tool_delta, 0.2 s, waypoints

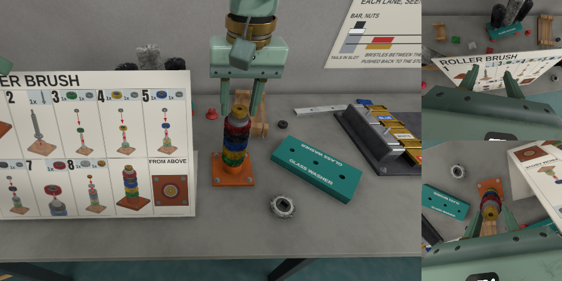R 53 219 298, -1 100 0, -100 -1 1, 43. L -317 113 262, 16 85 51, 96 0 -29, 55. Base. Head 0 46. Camera 416, 0 72 70, 100 0 0

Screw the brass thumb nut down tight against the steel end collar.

R500500500500500496481 L500500500 B500500500 E499500
